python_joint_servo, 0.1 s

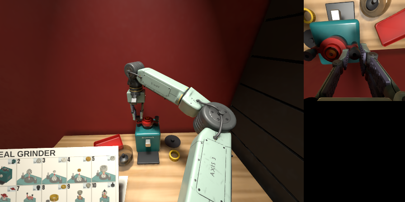R joints 16 108 -74 86 -72 106 -122, 682 262 223, 0 0 -100, -29 96 0, 23. Torso joints 599. Base. Camera 242 30 577, 83 29 -47, 33 -94 0
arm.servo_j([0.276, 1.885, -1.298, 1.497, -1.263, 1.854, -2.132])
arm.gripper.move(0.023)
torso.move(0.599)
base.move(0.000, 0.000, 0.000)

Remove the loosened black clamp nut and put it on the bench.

arm.servo_j([0.268, 1.858, -1.268, 1.499, -1.291, 1.882, -2.479])
arm.gripper.move(0.015)
